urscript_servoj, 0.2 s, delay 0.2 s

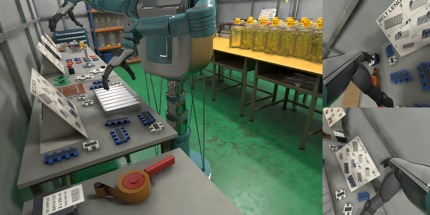R joints 130 77 -106 119 87 -73 33, 432 -336 1272, 0 0 -100, 99 17 0, 96, tips 15 -36 106, 21 129 107, 4 131 108. L joints 84 38 -92 118 42 -87 85, 470 138 1084, 1 7 -100, -100 -5 -2, 96, tips 15 22 117, 21 -116 117, 4 -118 117. Torso joints 439. Base. Camera 925 865 1365, -61 -66 -43, -71 70 -8
servoj([2.2746, 1.3480, -1.8515, 2.0684, 1.5264, -1.2724, 0.5758]) # right
rq_move(0) # right
set_thumb([0.015, -0.036, 0.106]) # right
set_index([0.021, 0.129, 0.107]) # right
set_middle([0.004, 0.131, 0.108]) # right
servoj([1.4626, 0.6597, -1.6100, 2.0596, 0.7342, -1.5112, 1.4778]) # left
rq_move(0) # left
set_thumb([0.015, 0.022, 0.117]) # left
set_index([0.021, -0.116, 0.117]) # left
set_middle([0.004, -0.118, 0.117]) # left
set_torso([0.439])
set_base([0.000, 0.000, 0.0000])

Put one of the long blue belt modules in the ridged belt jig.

set_thumb([0.016, -0.036, 0.106]) # right
set_middle([0.004, 0.130, 0.108]) # right
servoj([1.4063, 0.7942, -1.6428, 2.0810, 0.6555, -1.4153, 1.4329]) # left
set_thumb([0.015, 0.026, 0.115]) # left
set_index([0.021, -0.119, 0.116]) # left
set_middle([0.004, -0.119, 0.117]) # left
